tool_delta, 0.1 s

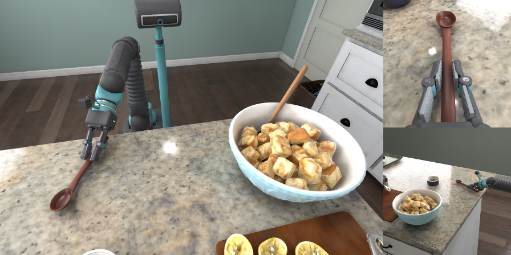R -277 455 385, -14 49 -86, -99 0 17, 16. Camera 1401, 1 67 75, 100 -2 0

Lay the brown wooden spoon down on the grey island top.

R494500509500500500484
